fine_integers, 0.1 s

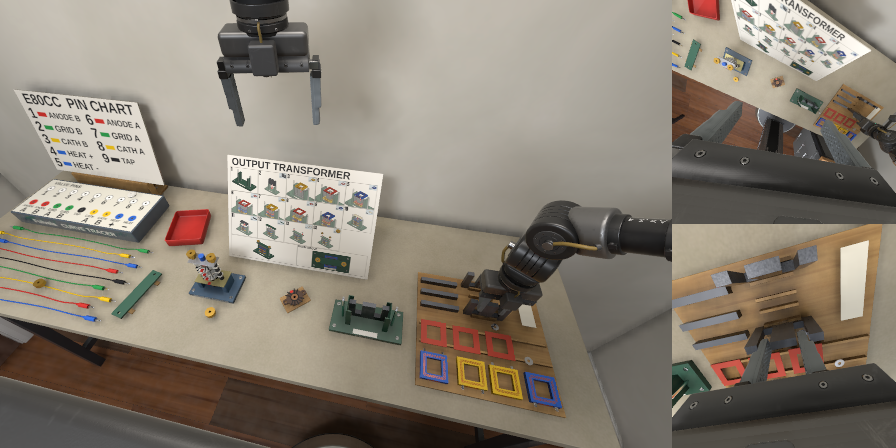R 523 -287 63, 0 0 -100, 0 -100 0, 38. L 539 195 499, 0 0 -100, 24 -97 0, 110. Base. Camera 128 16 732, 65 13 -74, 20 -98 0
52334,-28699,6314,31404,5,-13,3777,53917,19455,49899,31167,3777,-2,11000,0,0,0

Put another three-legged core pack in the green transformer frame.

52351,-28704,6394,31405,5,-16,1977,53856,19491,49935,31165,3777,4,11000,-7,0,1
